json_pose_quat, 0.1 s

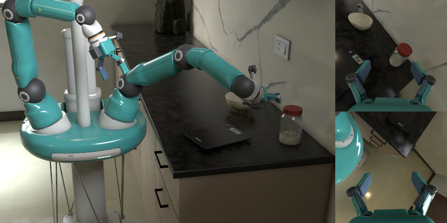R 312 124 295, 14 40 -90, 71 59 38, 96. L 396 654 194, -62 62 -48, 56 78 27, 96. Camera 1849 3 770, -91 18 -37, 19 98 0
{"right": {"position": [0.312, 0.124, 0.295], "rotation": [0.018, -0.395, -0.892, -0.219], "gripper": 0.096}, "left": {"position": [0.396, 0.654, 0.194], "rotation": [0.434, -0.199, -0.838, -0.264], "gripper": 0.096}}

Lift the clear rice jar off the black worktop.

{"right": {"position": [0.304, 0.138, 0.290], "rotation": [0.022, -0.448, -0.858, -0.249]}, "left": {"position": [0.404, 0.678, 0.166], "rotation": [0.490, -0.236, -0.790, -0.284]}}
